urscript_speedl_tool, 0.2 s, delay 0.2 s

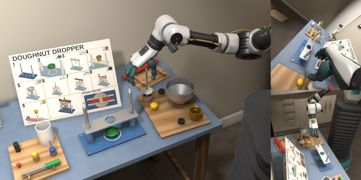R -13 788 1031, 0 100 0, -95 0 -33, 67, tips 15 6 125, 21 88 126, 4 88 125, -12 89 122, -28 90 109. Base. Camera 1000, -3 63 78, 100 5 0

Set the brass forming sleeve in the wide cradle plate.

speedl(in_tool([0.040, -0.072, 0.034, 0.00, 0.00, -0.67]), a=5)
rq_move(77)
set_thumb([0.000, 0.000, 0.000])
set_index([0.000, 0.000, 0.000])
set_middle([0.000, 0.000, 0.000])
set_ring([0.000, 0.000, 0.000])
set_little([0.000, 0.000, 0.000])
set_base([0.000, 0.000, 0.00])
